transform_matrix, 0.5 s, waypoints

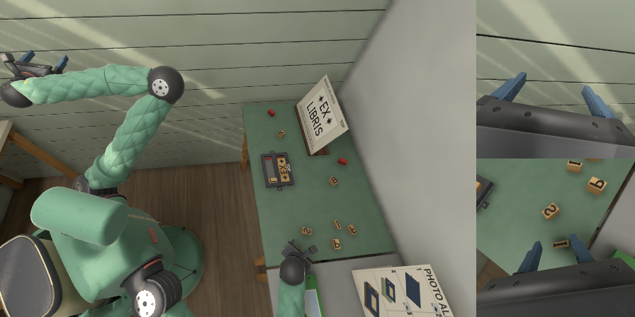R 592 -467 935, 59 9 -80, 15 -99 0, 56. L 239 669 1346, 67 74 -7, 73 -67 -10, 110. Base. Camera 298 -349 1947, 32 33 -89, 76 -65 4
right matrix: 0.795 0.145 0.588 0.592 0.116 -0.989 0.088 -0.467 0.595 -0.002 -0.804 0.935; gripper: 0.056
left matrix: 0.123 0.731 0.671 0.239 -0.019 -0.674 0.738 0.669 0.992 -0.104 -0.069 1.346; gripper: 0.110
base: 0.000 0.000 0.000

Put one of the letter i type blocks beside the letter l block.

right matrix: 0.800 0.123 0.587 0.599 0.098 -0.992 0.075 -0.470 0.592 -0.003 -0.806 0.889
left matrix: 0.123 0.731 0.671 0.240 -0.018 -0.674 0.738 0.669 0.992 -0.103 -0.070 1.345
